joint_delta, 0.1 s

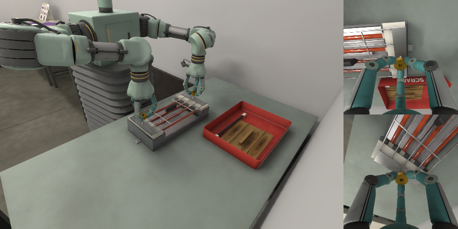R joints 106 47 -108 123 -113 95 -128, 413 -212 123, 0 0 -100, 99 -13 0, 22, tips 0 -17 146, 18 11 146, -17 11 145. L joints 83 27 -79 104 -137 123 138, 475 94 113, 0 0 -100, -25 97 0, 22, tips 0 18 146, 17 -10 146, -17 -10 146. Torso joints 341. Base. Camera 809 -618 525, -44 69 -58, 83 56 3

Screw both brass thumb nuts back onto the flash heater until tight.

R490496496505494488477485t500521489i475484484m523485485 L500500500500500500500485t500479489i474517483m525515484 B500500500
